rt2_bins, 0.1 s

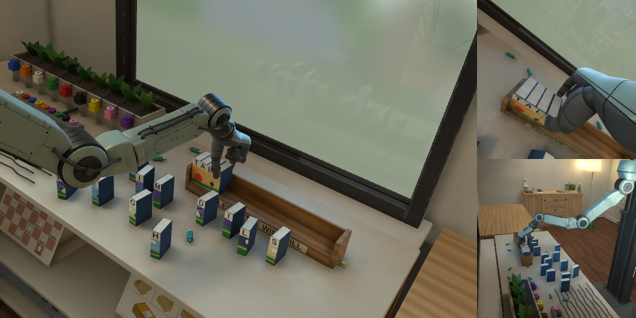R 803 -190 872, 0 3 -100, 100 -7 0, 34, tips 20 20 149, 20 92 150, 8 54 76, -14 52 67. Base. Camera -196 -729 1591, 77 38 -52, 51 -85 12

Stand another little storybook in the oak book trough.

0 128 128 128 128 128 128 184 128 124 128 128 132 128 128 128 128 128 128 128 128 128 128
